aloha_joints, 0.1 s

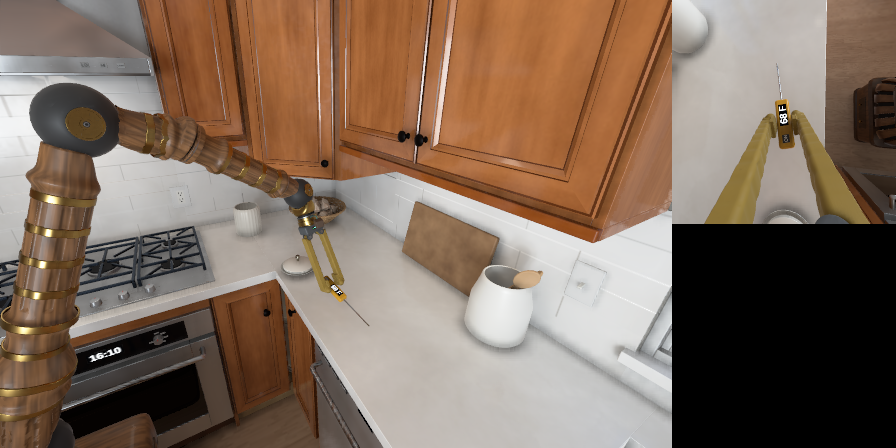R joints -18 19 104 -28 56 114, 802 121 107, 18 -35 -92, -98 -18 -13, 31. Camera 407 -644 723, 43 80 -42, 88 -48 -1
[-0.310, 0.329, 1.819, -0.484, 0.975, 1.995, 0.22]

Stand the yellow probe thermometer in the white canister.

[-0.329, 0.292, 1.811, -0.338, 0.947, 1.933, 0.00]
